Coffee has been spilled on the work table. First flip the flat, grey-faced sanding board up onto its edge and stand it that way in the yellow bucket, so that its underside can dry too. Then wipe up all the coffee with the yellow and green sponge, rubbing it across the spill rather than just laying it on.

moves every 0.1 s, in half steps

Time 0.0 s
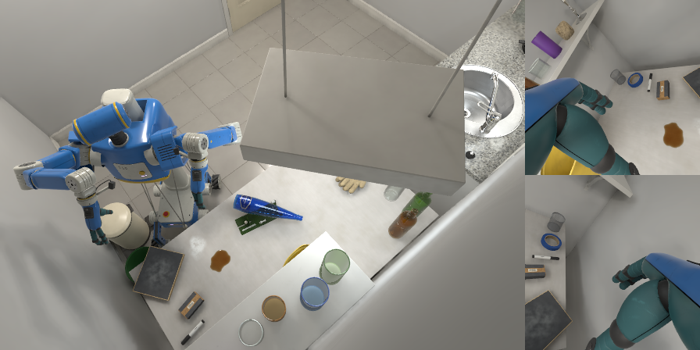C563 R331794343500600500500500400096t515488623i521606624m504606625e254774390 L418796377500600500500500600096t515512623i521394624m504394625e440808452

R497498503t500501500i500499500m500499500 L497496503
R499506502t500512501i500488501m500488500
R504520500t500512501i500486501
R515544496t500514501i500487500m500488500
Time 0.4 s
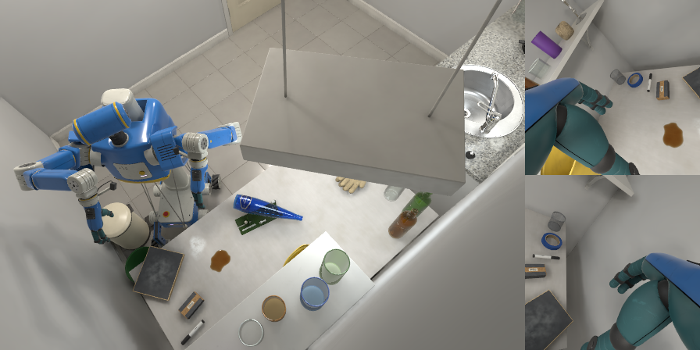C563 R331797343500600500500500400080t515499624i521593625m504595625e254774390 L418796377500600500500500600096t515512623i521394624m504394625e440808452

R525568493t500512500i500488500m500488500
R532588492t500512500i500488500m500488500 L499498502
R535600489500502500500t500505500i500495500m500489500
R535604489t500504500i500496500m500495500
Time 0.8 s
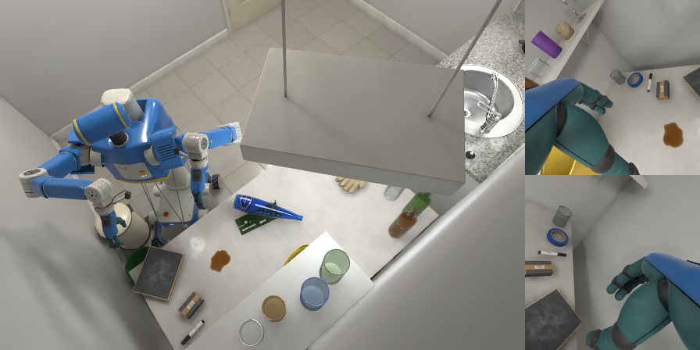C563 R338815340500600500500500400056t515510624i521581625m504581625e256780385 L418796377500600500500500600096t515512623i521394624m504394625e440808452

R537604490t500504500m500497500
R537604490t500499500i500499500m500499500
R537604490t500508499i500494499m500496499
R535604489498502499500t500501500i500499500m500499500
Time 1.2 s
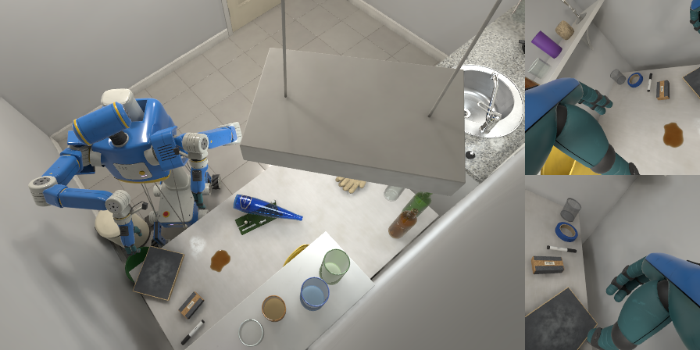C563 R346836338499600500499500400048t515515624i521577625m504578625e262787380 L418796377500600500500500600096t515512623i521394624m504394625e440808452

R536604488t500510499i500494499m500497499
R538604488t500498500i500503500m500501500
R538604488
R535604489
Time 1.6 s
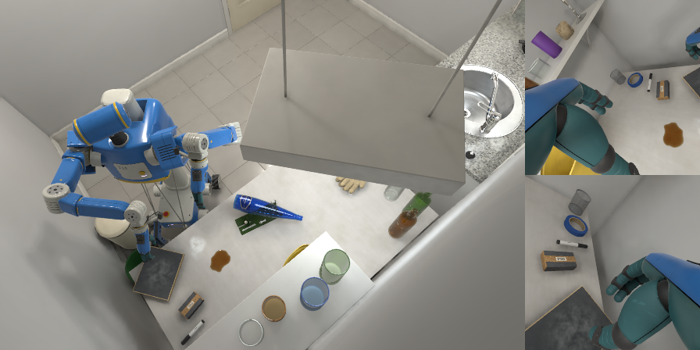C563 R354857335500600500499500400049t515515624i521579625m504579625e270797375 L418796377500600500500500600096t515512623i521394624m504394625e440808452

R535604489
R535604489499502497500
R537606490
R537606490
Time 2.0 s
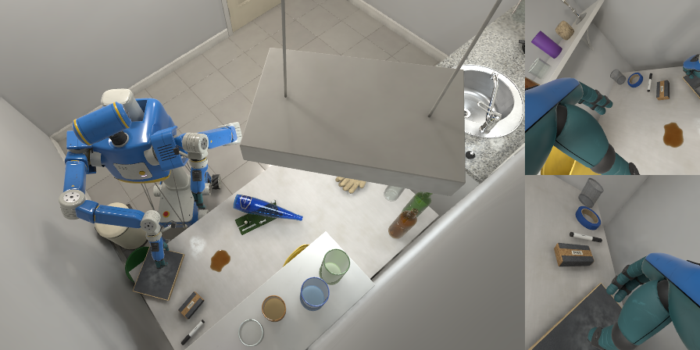C563 R360876333500600500498500400050t515514624i521580625m504579625e279809373 L418796377500600500500500600096t515512623i521394624m504394625e440808452

R538602488
R535598489
R533594490
R527576492e542574510
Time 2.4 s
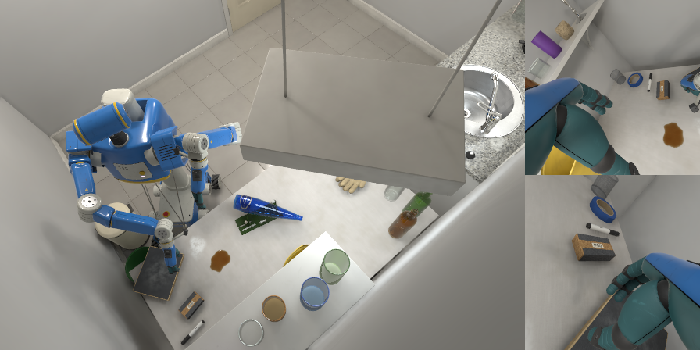C563 R369899330500600500498500400050t515514624i521580625m504579625e289823374 L418796377500600500500500600096t515512623i521394624m504394625e440808452

R519554496500502500500e528564510
R509528500
R502510501
hold
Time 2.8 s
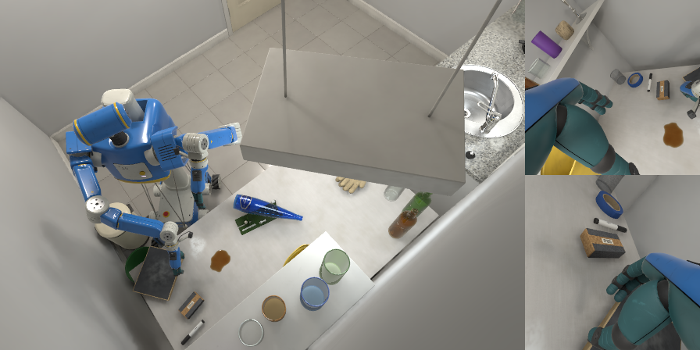C563 R371905330500600500497500400050t515514624i521580625m504579625e293831375 L418796377500600500500500600096t515512623i521394624m504394625e440809451

hold
hold
R497496501
hold
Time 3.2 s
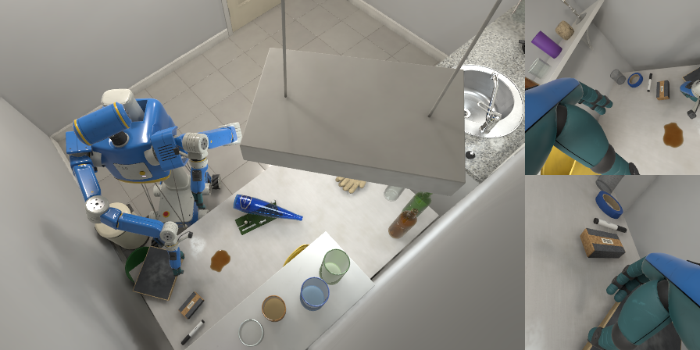C563 R371905330500600500497500400050t515514624i521580625m504579625e293831375 L418796377500600500500500600096t515512623i521394624m504394625e440809451

R497494503
R495492502
hold
hold
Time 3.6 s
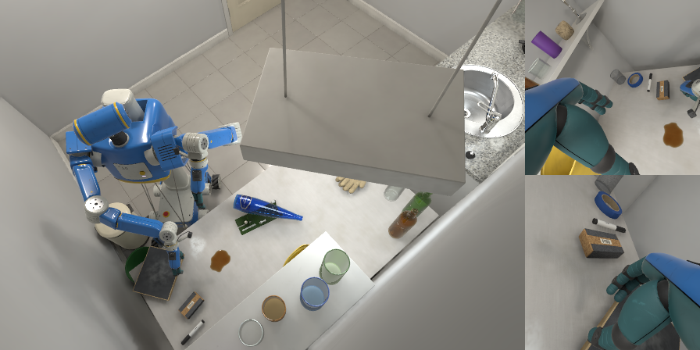C563 R370904330500600500497500400050t515514624i521580625m504579625e293831375 L418796377500600500500500600096t515512623i521394624m504394625e440809451

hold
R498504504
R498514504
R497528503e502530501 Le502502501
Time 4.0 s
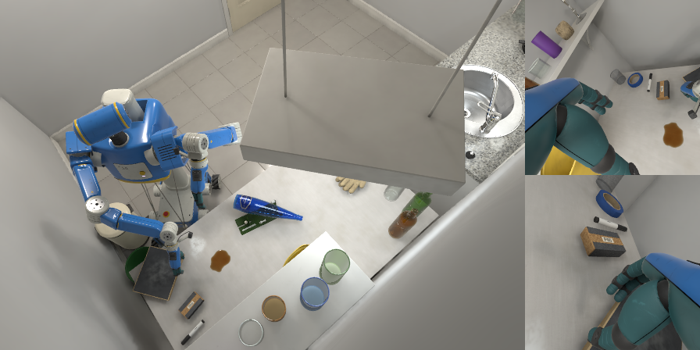C563 R370905330500600500497500400050t515514624i521580625m504579625e293831375 L418796377500600500500500600096t515512623i521394624m504394625e440809451

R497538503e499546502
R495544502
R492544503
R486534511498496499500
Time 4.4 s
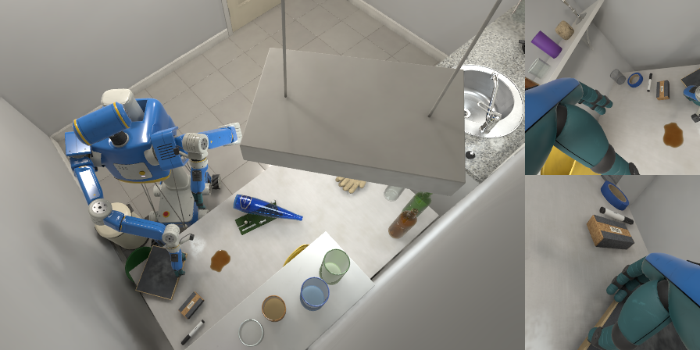C563 R370914330500600500497500400050t515514624i521580625m504579625e293839375 L418796377500600500500500600096t515512623i521394624m504394625e440809451

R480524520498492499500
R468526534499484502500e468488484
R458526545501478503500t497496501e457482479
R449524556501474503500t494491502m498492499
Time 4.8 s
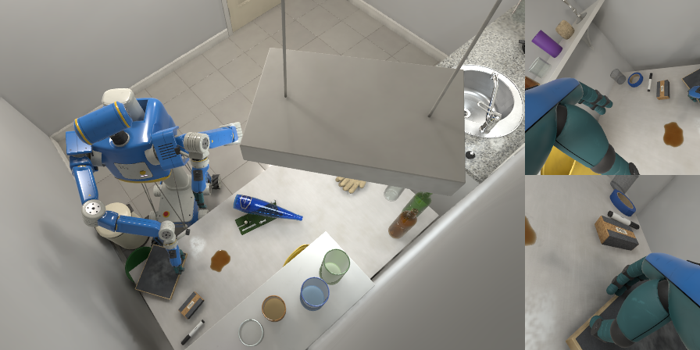C563 R368914334501600499507499400044t521525622i521580625m507590626e287835372 L419797377500600500500500600096t515512623i521394624m504394625e440809451

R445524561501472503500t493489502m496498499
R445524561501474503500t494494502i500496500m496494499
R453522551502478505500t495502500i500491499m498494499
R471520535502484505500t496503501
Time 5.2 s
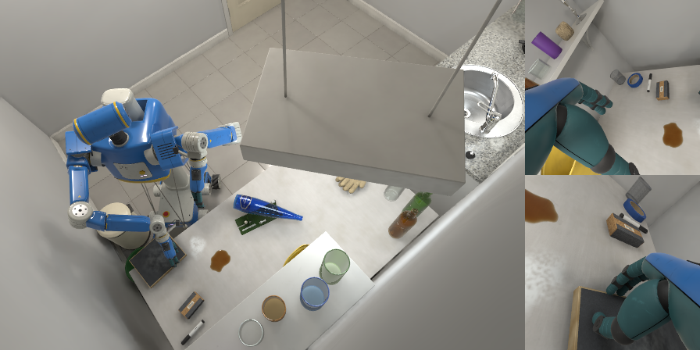C563 R358915344501600499526498403038t520531621i521579625m504589625e276831368 L418796377500600500500500600096t515512623i521394624m504394625e440809451

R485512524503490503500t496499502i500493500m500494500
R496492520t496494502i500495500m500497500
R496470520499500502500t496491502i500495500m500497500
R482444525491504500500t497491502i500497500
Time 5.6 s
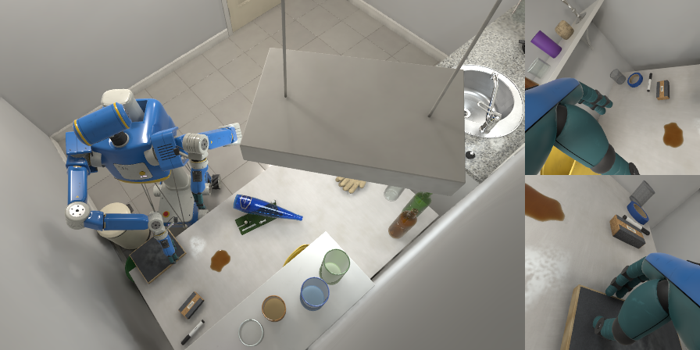C563 R358912347501600498528498404040t516526623i521576625m504587625e274828368 L419797376500600501500499600096t515512623i521394624m504394625e440809451

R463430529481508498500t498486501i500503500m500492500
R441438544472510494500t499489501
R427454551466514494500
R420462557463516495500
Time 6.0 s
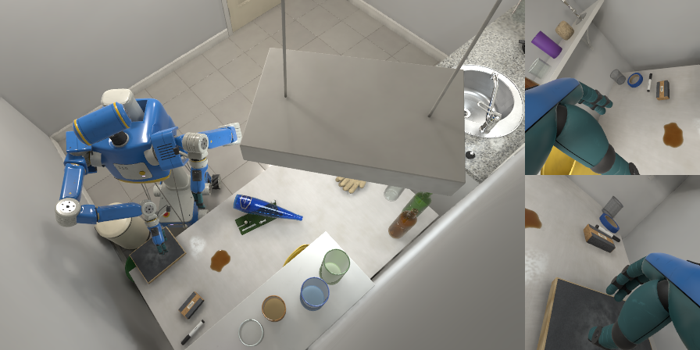C563 R346901354504598479520479404050t515515625i521579625m504580625e269819368 L418796377500600500500500600096t515512623i521394624m504394625e440809451

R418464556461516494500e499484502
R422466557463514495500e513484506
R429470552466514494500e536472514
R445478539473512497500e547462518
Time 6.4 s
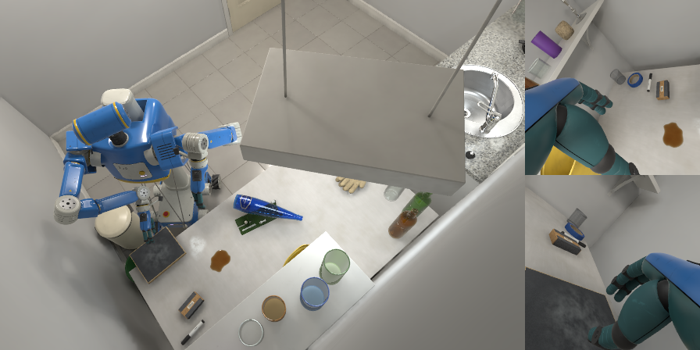C563 R332894364506589456510455411050t515515625i521579625m504579625e270814369 L418796377500600500500500600096t515512623i521394624m504394625e440809451

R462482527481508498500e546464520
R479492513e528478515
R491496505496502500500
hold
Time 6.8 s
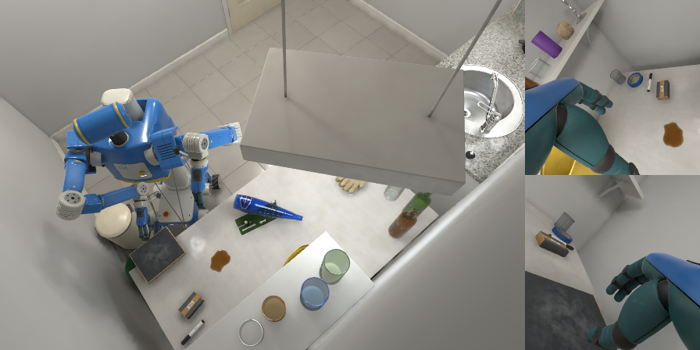C563 R328893366505586450507450414050t515515625i521579625m504579625e276809372 L418796377500600500500500600096t515512623i521394624m504394625e440809451

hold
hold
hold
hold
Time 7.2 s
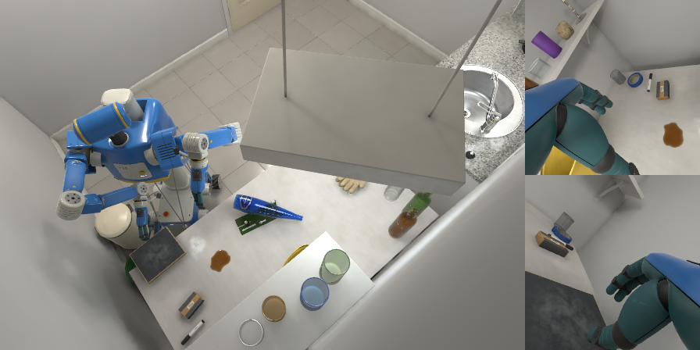C563 R328893366505586450507450414050t515515625i521579625m504579625e277809372 L418796377500600500500500600096t515512623i521394624m504394625e440809451

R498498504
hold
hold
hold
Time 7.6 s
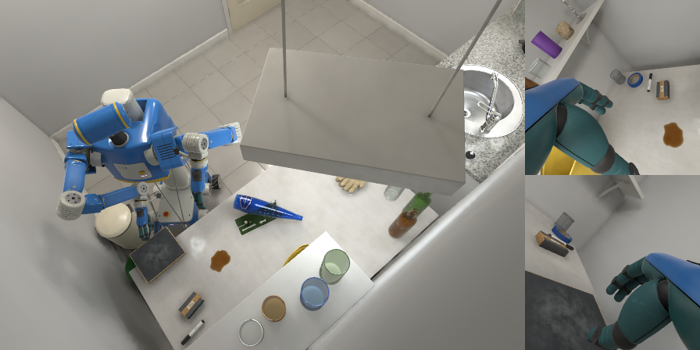C563 R328893366505586450507450414050t515515625i521579625m504579625e277809372 L418796377500600500500500600096t515512623i521394624m504394625e440809451

B498502500
B491508499
B482517497
B473527496
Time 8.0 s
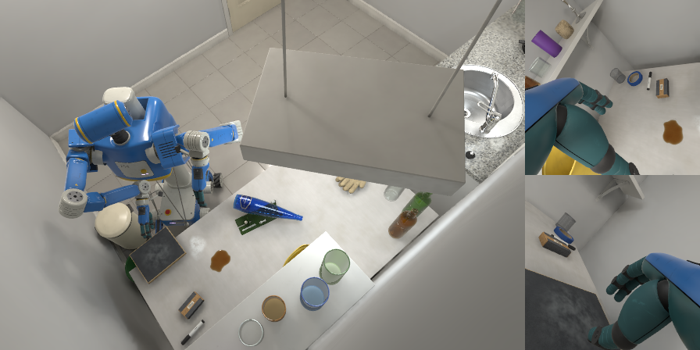C563 R331893370505587450507450414050t515515625i521579625m504579625e280809376 L421796380500600501500499600096t515512623i521394624m504394625e443809455

B465535495
B458541495
R507498503 B454544494
B453545494
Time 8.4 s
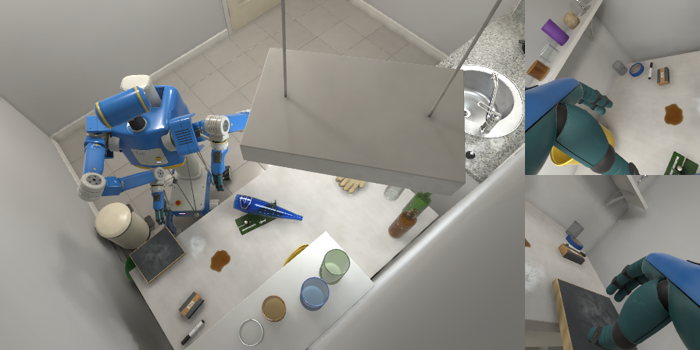C563 R348893388503586450506450414050t515515625i521579625m504579625e295809393 L438796397500600500502500600096t515512623i521394624m504394625e459809469

B453545494
B455543494
B459540495
B465534496
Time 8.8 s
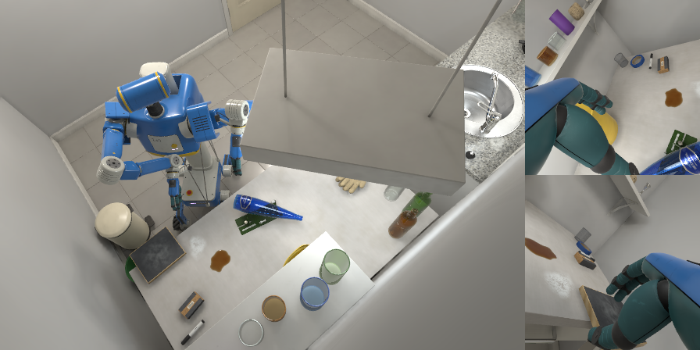C563 R364893405503586450504450414050t515515625i521579625m504579625e311809411 L455796413500600500503500600096t515512623i521394624m504394625e477809485

B473525497
B482516498
hold
hold
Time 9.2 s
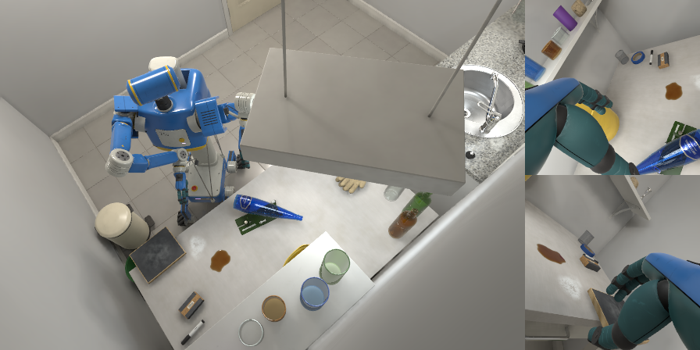C563 R370893411502586450504449414050t515515625i521579625m504579625e317809419 L461796419499600500504500600096t515512623i521394624m504394625e484808491

hold
hold
hold
hold
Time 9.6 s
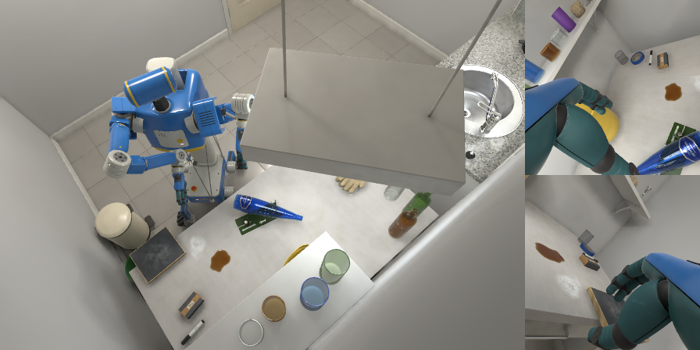C563 R368893410503586450504450414050t515515625i521579625m504579625e317809419 L458796418500600500504500600096t515512623i521394624m504394625e484808491

hold
hold
hold
hold
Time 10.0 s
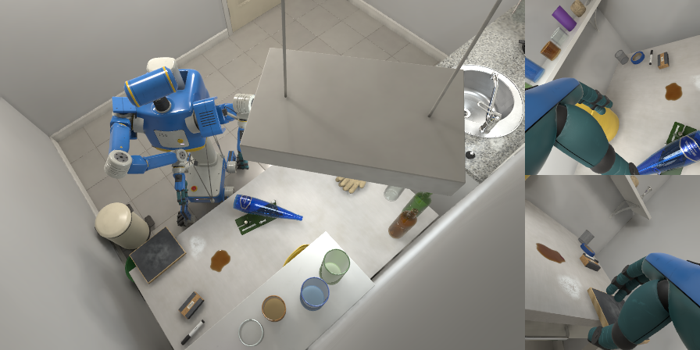C563 R369893410502586450504450414050t515515625i521579625m504579625e318809419 L460796418500600500504500600096t515512623i521394624m504394625e484809491

hold
R491504491496502500500 L502510501496502500500
R482514477491506500500 L508530497491502500500
R466530454484512502500e526510505 L517558492483504503500
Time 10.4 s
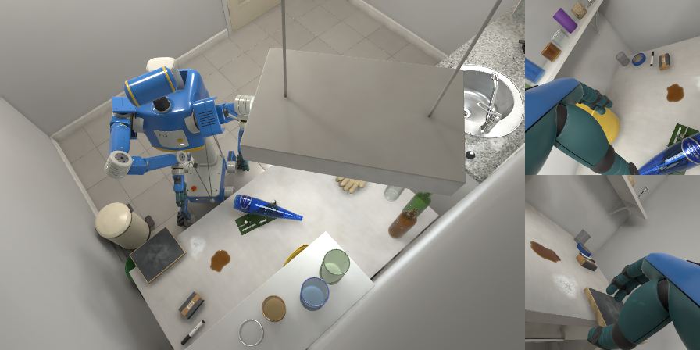C563 R367895407501585447502447416050t515515625i521579625m504579625e318811419 L461800417500600497505504600096t515512623i521394624m504394625e485811494

R452540435477518503500e531520503 L523580488477506503500
R445546421471520502500 L530598487472508505500
R441552415469522501500 L531608485470510504500
R440556414471522502500 L530610483469510506500
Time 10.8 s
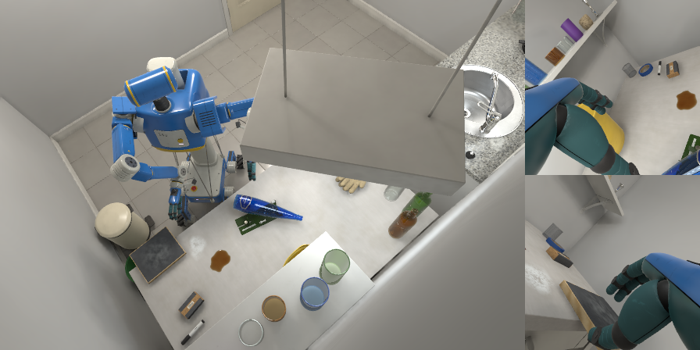C563 R356905391491573432492431428050t515515625i521579625m504579625e322818418 L467820413496597478510522597096t515512623i521394624m504394625e488826508

R444556418475518502500 L528608482470510504500
R456552426482514501500 L529608484470510504500e485586568
R468548433487508501500 L531612485467510505500e478592565
R479536445 L532610486467508505500e474594550
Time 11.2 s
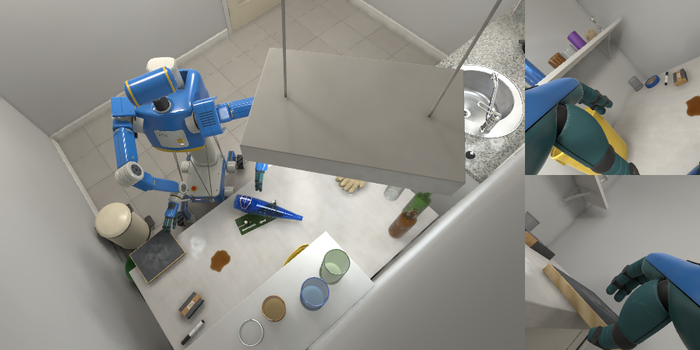C563 R348915376484564425487423437050t515515625i521579625m504579625e322830417 L472842408491591459515542589096t515512623i521394624m504394625e486844521

R485528454 L531608483469508506500e471602535
R490522458e480524496 L530606483472508505500e469602517
R490520463e480524496 L527596484472508503500e465602504
R492514473e488520497 L520572489479506502500
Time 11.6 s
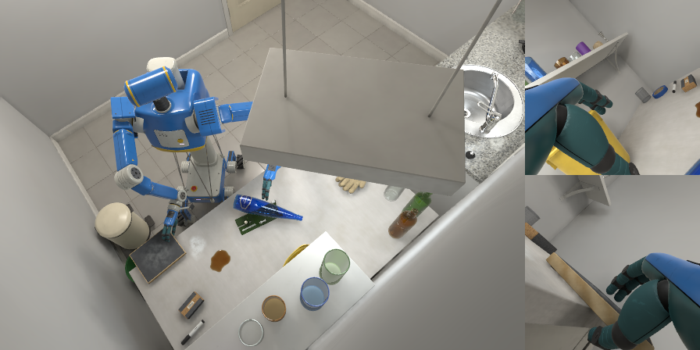C563 R346920367484564425487423438050t515515625i521579625m504579625e319836416 L478863404486580442518559578096t515512623i521394624m504394625e480864526

R493508482 L511548494487504501500
L505522498494502499500
hold
hold
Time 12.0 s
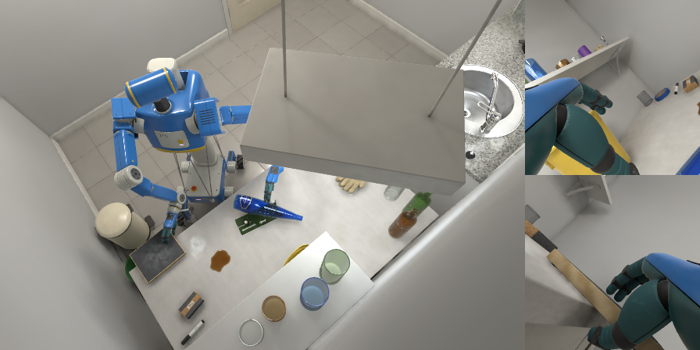C563 R346921365484564425487423437050t515515625i521579625m504579625e318837416 L480868403485578439519563575096t515512623i521394624m504394625e477873525

hold
hold
hold
L498492505
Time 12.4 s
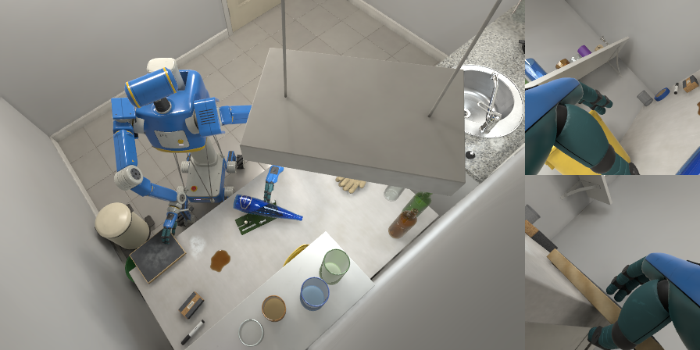C563 R346921365485564425487423437050t515515625i521579625m504579625e318837416 L480867403485578439519563576096t515512623i521394624m504394625e477873525

hold
hold
hold
R497490501499502497500
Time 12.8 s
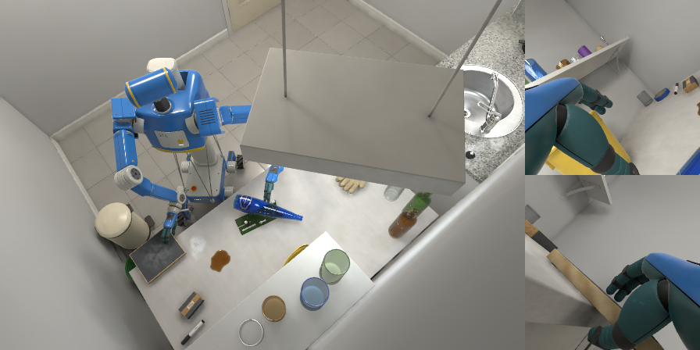C563 R346921366485564425487423437050t515515625i521579625m504579625e318837416 L480867404485578439519563576096t515512623i521394624m504394625e477873525

R496480500498502495500
R494464499495504491500
R492450499492504488500
R486432496489508484500
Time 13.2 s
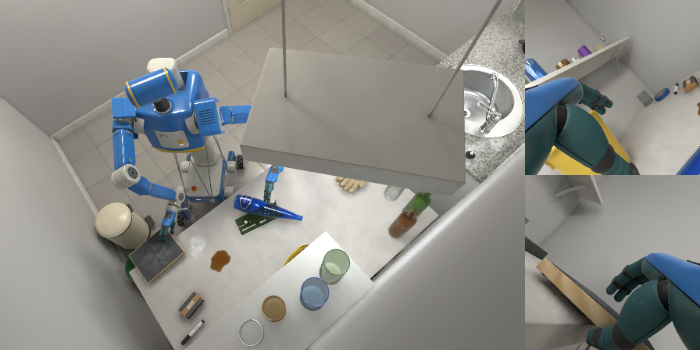C563 R345914365487562423480422441053t515512625i521579625m504579625e317833415 L480867403485578439519563576096t515512623i521394624m504394625e477873525

R480420491488510482500
R472408485487512479500t500503499
R465404480490516478500e480426506
R460406476496520479500t500504500e474420510
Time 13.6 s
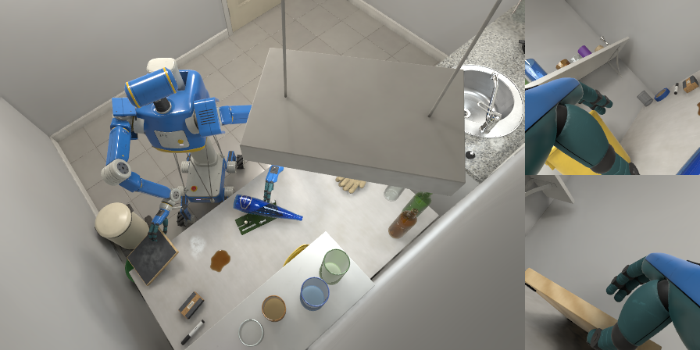C563 R339896362488558420464422449052t515512624i521579625m504579625e311821415 L480867403485578439519563576096t515512623i521394624m504394625e477873525

R461416474504522482500t500504500e467430511
R460424471514524484500t500505500
R460434467522524486500
R459444464529522484500t500505500
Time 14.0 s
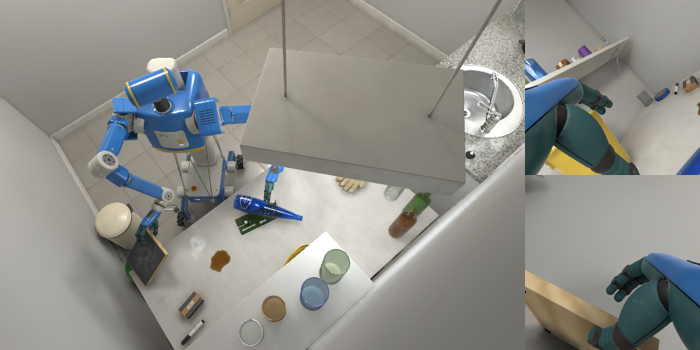C563 R332883356483568429448432448051t515513624i521579625m504579625e302808418 L480867404485578439519563576096t515512623i521394624m504394625e477873525

R461454465531520485500e437464514
R460458462534516487500t501504500e437472514
R458466462534514487500
R457470459535512485500
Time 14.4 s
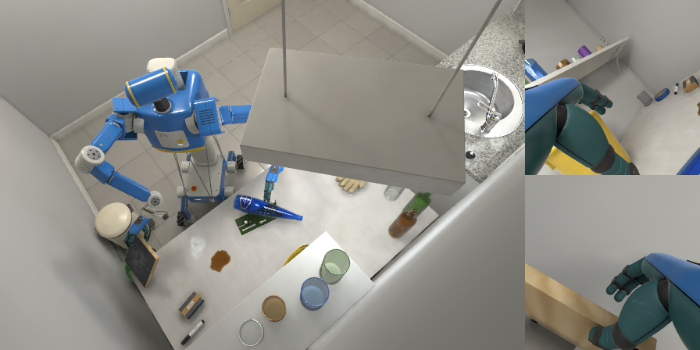C563 R324877349483584448436451441049t515515624i521579625m504579625e290801421 L480867404485578439519563576096t515512623i521394624m504394625e477872525

R457474459537512486500
R456478456536510488500
R457482455536510488500t501502500
R459488449536508488500
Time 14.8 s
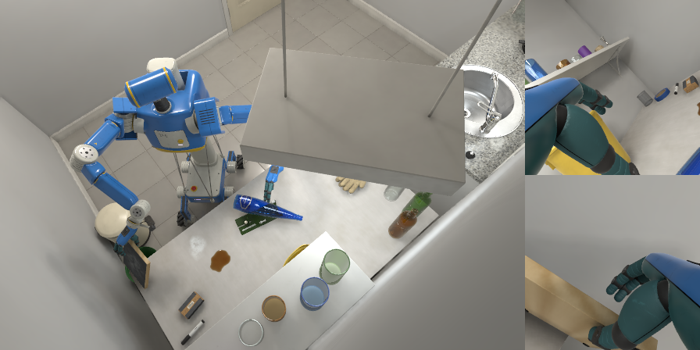C563 R316874341488595473428473437049t515516624i521579625m504579625e284800422 L480867404485578439519563576096t515512623i521394624m504394625e477873525

R465490445536506488500t501501500
R469494442534504487500
R473496442531502485500
R479496454522500486500
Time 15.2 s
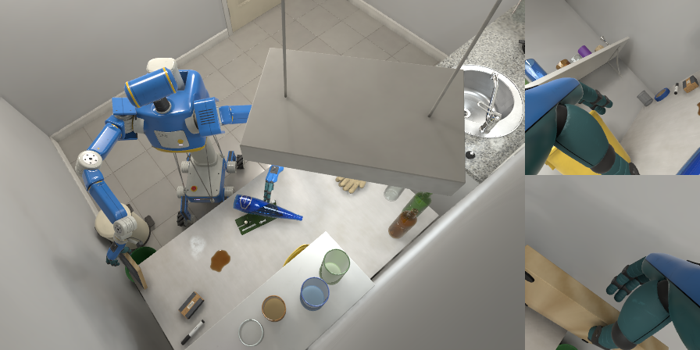C563 R312873331495600494425492435049t516516624i521579625m504579625e286808419 L480867404485578439519563576096t515512623i521394624m504394625e477873525

R483496469513500490500t500500501
R490496487504500495500t500499500
R495496498501500498500
hold
